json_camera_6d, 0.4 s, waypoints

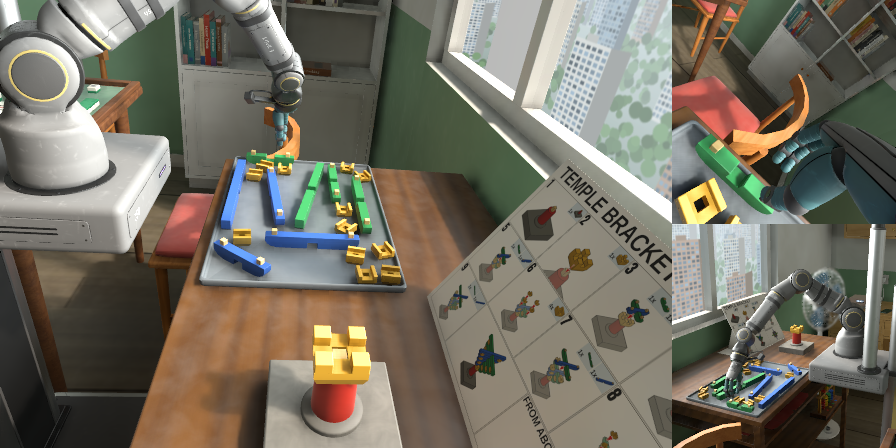R -134 -205 1146, -10 86 51, -4 -51 86, 26, tips 12 20 105, 20 59 105, 5 59 105. Base. Camera 493, 10 -86 -51
{"arm": {"position": [-0.134, -0.205, 1.146], "rotation": [-0.994, -0.062, -0.086, -0.042, -0.514, 0.857], "gripper": 0.026, "thumb": [0.012, 0.020, 0.105], "index": [0.020, 0.059, 0.105], "middle": [0.005, 0.059, 0.105]}, "base": [0.000, 0.000, 0.000]}

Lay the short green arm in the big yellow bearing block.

{"arm": {"position": [-0.136, -0.183, 1.157], "rotation": [-0.994, -0.061, -0.095, -0.050, -0.520, 0.853], "gripper": 0.026, "thumb": [0.012, 0.020, 0.105], "index": [0.020, 0.059, 0.105], "middle": [0.005, 0.059, 0.105]}, "base": [0.000, 0.000, 0.000]}
